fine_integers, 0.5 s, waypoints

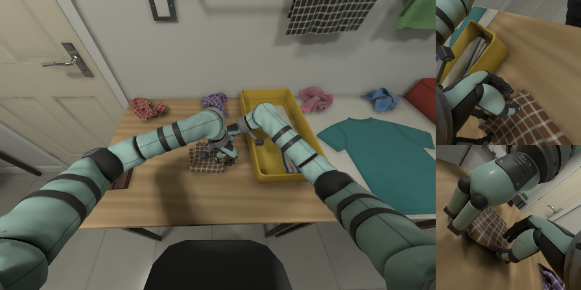R 525 -15 37, -1 25 -97, 1 97 25, 25, tips 13 20 105, 18 58 106, 3 58 105. L 442 -21 36, 0 29 -96, 0 96 29, 25, tips 13 -20 105, 18 -58 105, 4 -58 106. Base. Head 0 46. Camera 144 -1 551, 59 0 -81, 0 -100 0
52504,-1508,3654,-64,-31074,-4007,2537,1268,2026,10458,1760,5804,10559,347,5841,10523,44208,-2068,3604,19,-31067,-4522,2521,1275,-2038,10460,1778,-5807,10532,363,-5831,10561,0,0,0,-10,7982

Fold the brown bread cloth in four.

52185,-2724,7462,24,-31388,-883,3344,1259,1732,10460,1763,6182,10561,345,6188,10524,43557,-169,8916,-5,-31388,-1034,3164,1269,-1698,10460,1778,-6116,10532,363,-6073,10562,-1,10,3,-10,7979
